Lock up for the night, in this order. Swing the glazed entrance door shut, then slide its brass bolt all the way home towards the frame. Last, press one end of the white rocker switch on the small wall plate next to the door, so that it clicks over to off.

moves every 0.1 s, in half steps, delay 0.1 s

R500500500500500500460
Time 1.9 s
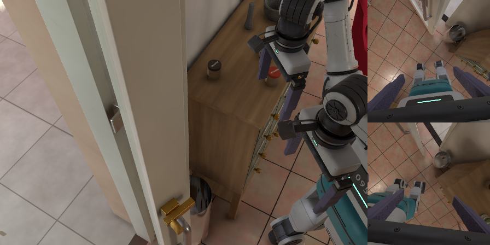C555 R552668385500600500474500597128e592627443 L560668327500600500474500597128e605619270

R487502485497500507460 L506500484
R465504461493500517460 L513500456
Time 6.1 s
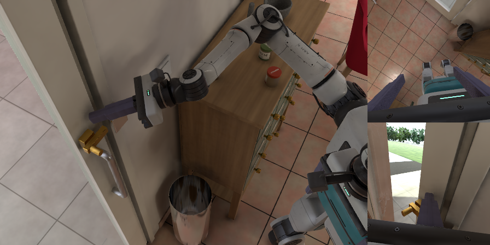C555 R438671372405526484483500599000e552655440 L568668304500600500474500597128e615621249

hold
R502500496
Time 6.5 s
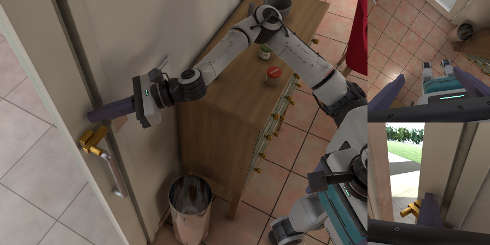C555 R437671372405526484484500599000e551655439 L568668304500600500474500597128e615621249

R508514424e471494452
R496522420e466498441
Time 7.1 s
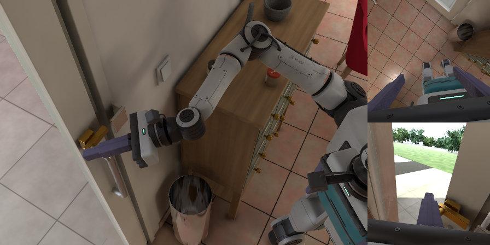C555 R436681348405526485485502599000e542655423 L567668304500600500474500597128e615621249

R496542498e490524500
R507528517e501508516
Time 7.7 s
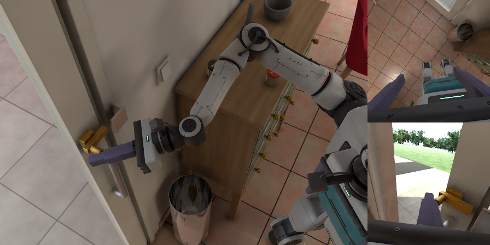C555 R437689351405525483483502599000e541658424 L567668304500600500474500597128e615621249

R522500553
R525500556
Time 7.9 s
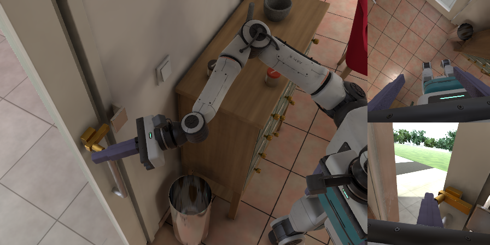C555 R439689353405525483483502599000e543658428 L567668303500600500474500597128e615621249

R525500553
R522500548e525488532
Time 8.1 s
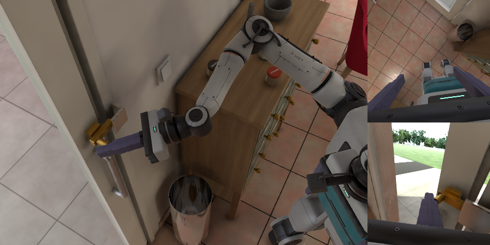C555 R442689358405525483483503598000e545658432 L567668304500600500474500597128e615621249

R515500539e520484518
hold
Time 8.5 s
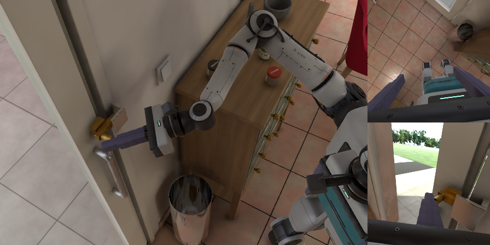C555 R444689362405525482483503598000e548656436 L567668303500600500474500597128e615621249

hold
R521500495499516496500
R543502477499526491500
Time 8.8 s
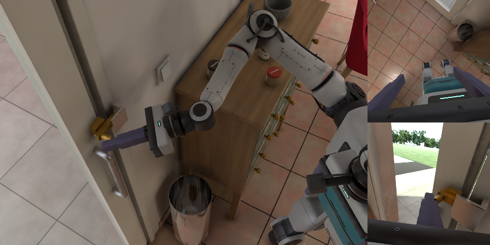C555 R444689362405525482483503598000e548656436 L567668303500600500474500597128e615621249

R568506489500532490500
R575514521501534487500e501474473
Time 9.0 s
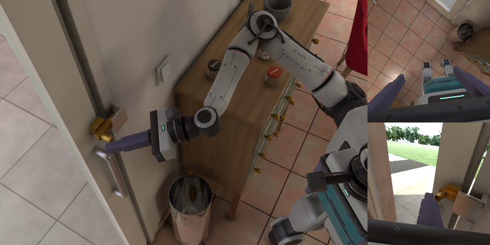C555 R448689360404528491492504600000e547653430 L567668304500600500474500597128e615621249

R574522558499530488500e511488509
R568524584499526491500e521498537
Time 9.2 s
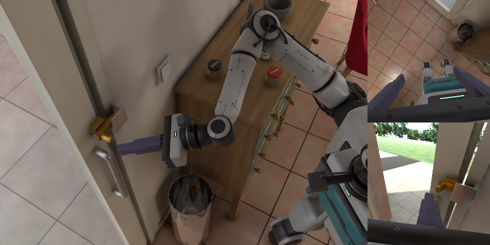C555 R456691361405532503505503600000e547650427 L568668304500600500474500597128e615621249

R562528596499522491500e527506549
R558530596499520491500e530514557
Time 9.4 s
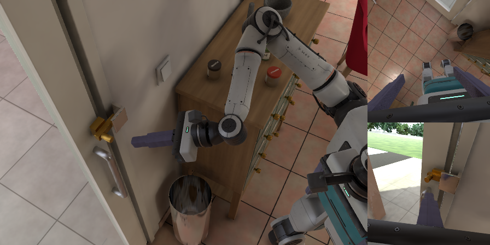C555 R464693370407535512514504599000e549649431 L567668304500600500474500597128e615621249

R553530597500520493500e532518560 L500500500
R550530599500518493500e535524561
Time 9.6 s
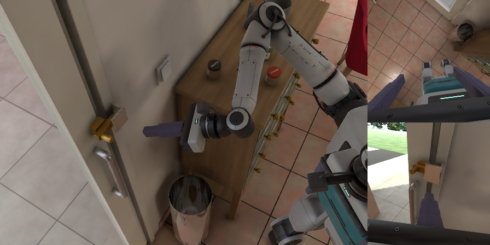C555 R470696380409537518521504598000e553651437 L568668304500600500474500597128e615621249

R545530600500518493500e539532566
R542532602500516493500e543542565
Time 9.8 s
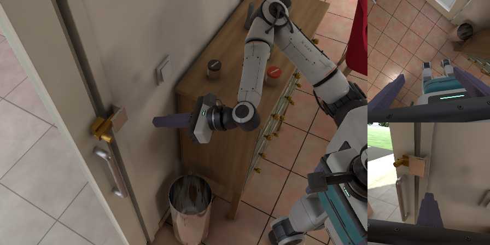C555 R476699391411540524528504596000e557653444 L568668304500600500474500597128e615621249

R539534602500516493500e549550566
R538532603501518494500e552558564
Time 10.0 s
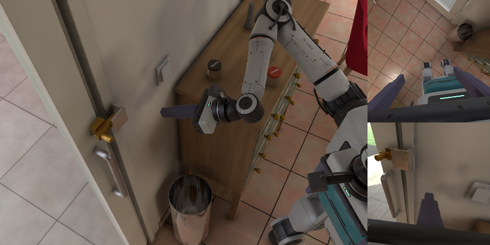C555 R481703402414542529533503594000e562658452 L568668304500600500474500597128e615621249

R534532605501518494500e556568559
R530530606500520493500e558574555
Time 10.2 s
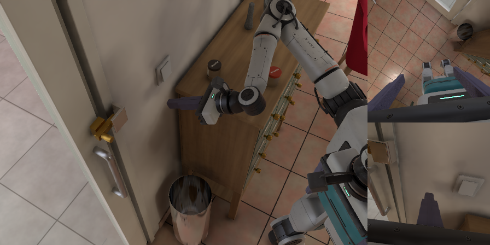C555 R485706413417544534539502592000e567665459 L568668304500600500474500597128e615621249

R521528603500520493500e550578541
R510526598500520493500
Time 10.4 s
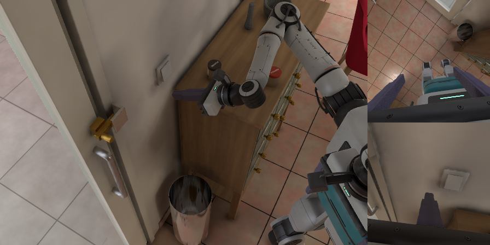C555 R489709424421546540545501589000e574673465 L568668304500600500474500597128e615621249

R496518581500520493500
R484508557501516494500
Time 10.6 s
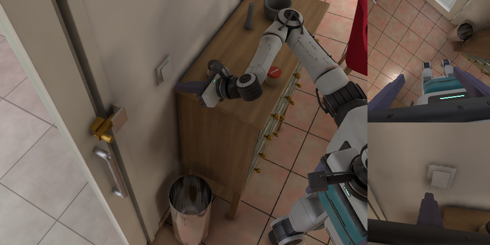C555 R490712435425548545552500586000e579682469 L568668304500600500474500597128e615621249

R475502534
R470500521
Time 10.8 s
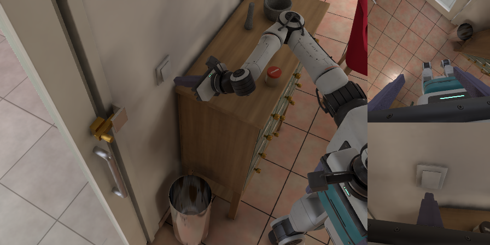C555 R489713441428550549556499583000e580683469 L568668304500600500474500597128e615621249

R471500515
R478500513
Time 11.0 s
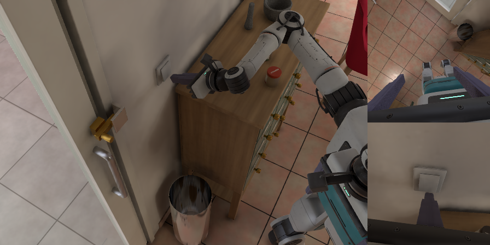C555 R485714445430550550558499582000e580682469 L568668304500600500474500597128e615621249

R487500506
hold
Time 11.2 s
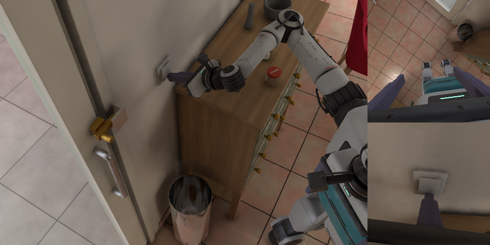C555 R483714446430550550557498582000e579681469 L568668304500600500474500597128e615621249

hold
R523496484500500500540
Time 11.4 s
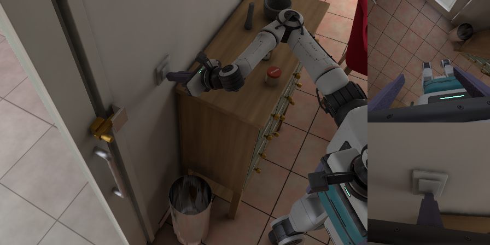C555 R482714446430550551558498582000e579681469 L568668304500600500474500597128e615621249

R550490467500500500540
R565480457500502500540
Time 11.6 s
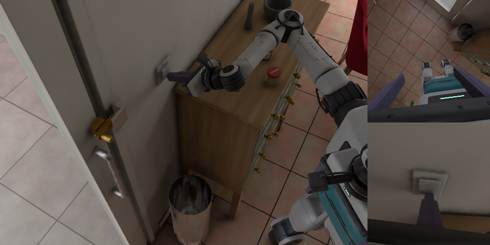C555 R484713445430550550558498582000e579681469 L567668304500600500474500597128e615621249

R566472454500502500540
R558466454500500500540
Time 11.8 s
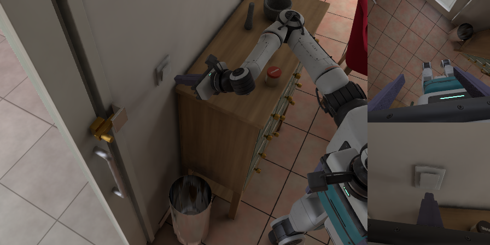C555 R491711440430550551558499582005e579681469 L568668304500600500474500597128e615621249

R547466460500500500540
R529478475500500500540
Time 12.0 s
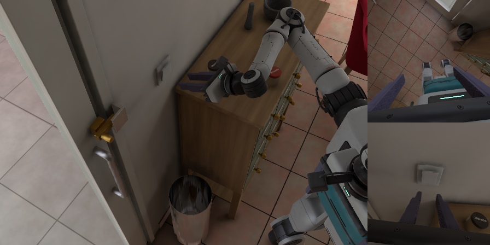C555 R496709436430550551558499582038e579678468 L568668304500600500474500597128e615621249

R511492492500500500540
R500498500499500498540
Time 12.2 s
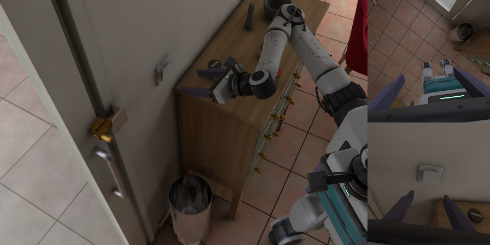C555 R501705432429550551558499582086e578675467 L568668304500600500474500597128e615621249

R498500501499500498522
hold
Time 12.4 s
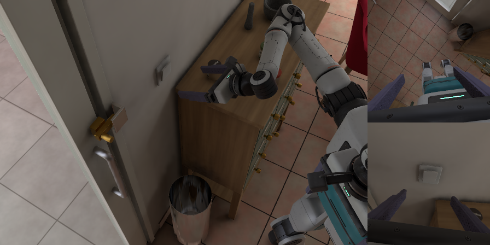C555 R501705432429550551558499582116e578675467 L568668304500600500474500597128e615621249

hold
hold
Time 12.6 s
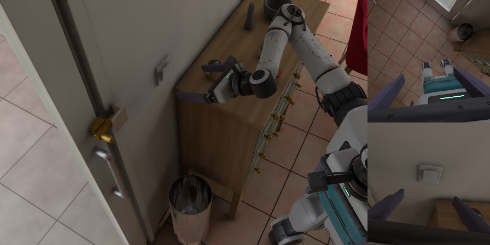C555 R501705432430550550558499582128e578675467 L568668304500600500474500597128e615621249

hold
hold
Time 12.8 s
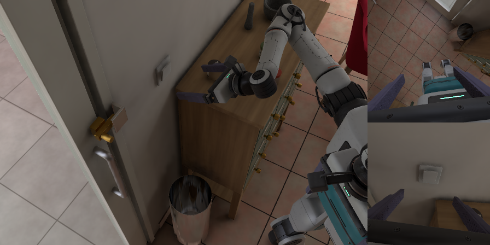C555 R501705432430550550558499582128e578675467 L568668304500600500474500597128e615621249

hold
hold
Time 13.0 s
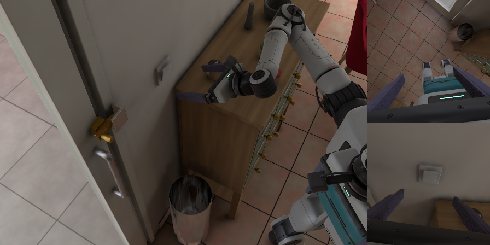C555 R501705432430550550558499582128e578675467 L568668304500600500474500597128e615621249

hold
hold
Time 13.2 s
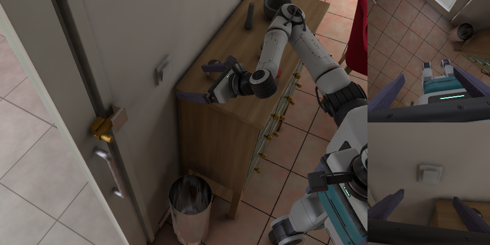C555 R501705432430550550558499582128e578675467 L568668304500600500474500597128e615621249

done
